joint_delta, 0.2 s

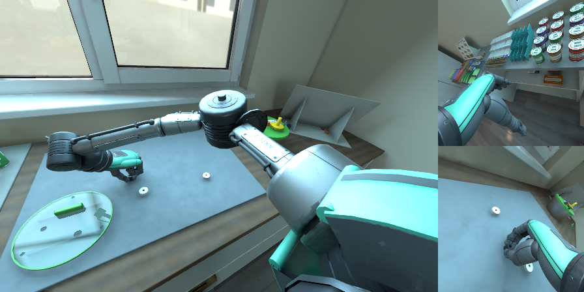R joints 102 18 -107 80 65 -102 133, 579 -120 27, 1 -5 -100, 34 -94 5, 5, tips 15 36 124, 24 57 125, 6 55 125, -10 40 64, -21 39 57. L joints 12 53 38 135 49 -115 37, 389 429 212, 0 0 -100, -86 -51 0, 96, tips 15 12 123, 21 -106 124, 4 -106 125, -13 -107 122, -28 -104 102. Torso joints 183. Base. Head -42 29. Camera 157 -61 461, 54 -59 -60, -66 -74 14

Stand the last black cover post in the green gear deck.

R502500502500501498498495t502514495i498492497m500494497r500500497l501501498 B500500500
